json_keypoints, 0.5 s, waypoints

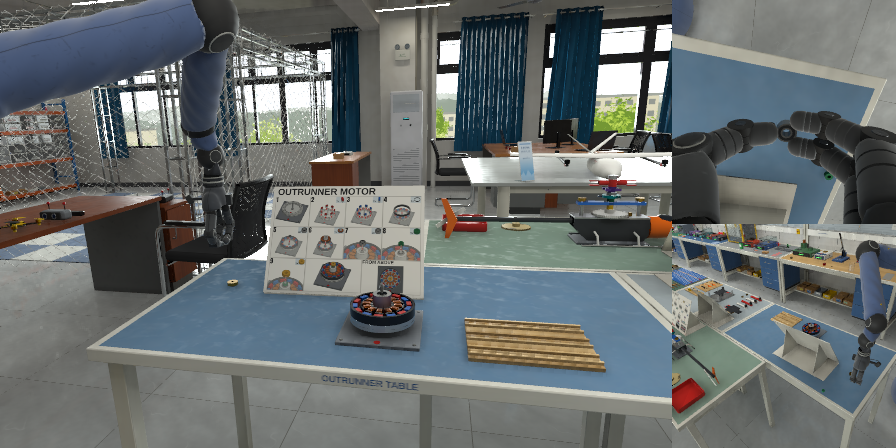R 567 -792 87, 0 0 -100, 88 -47 0, 10, tips 0 -18 158, 15 15 160, -15 15 160. Base. Camera -763 -632 441, 90 -36 -23, -38 -92 -4
{"arm": {"points": [566.5, -792.3, 206.7, 553.6, -785.1, 86.7, 580.5, -799.5, 86.8], "thumb": [0.0, -17.7, 158.4], "index": [15.2, 15.3, 160.0], "middle": [-15.2, 15.2, 160.3]}, "base": [0.0, 0.0, 0.000]}

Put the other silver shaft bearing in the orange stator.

{"arm": {"points": [492.1, -795.6, 244.1, 478.6, -791.5, 124.1, 505.3, -800.4, 124.1], "thumb": [0.0, -16.8, 157.2], "index": [15.2, 14.9, 159.4], "middle": [-15.2, 13.5, 159.7]}, "base": [0.0, -0.1, 0.000]}
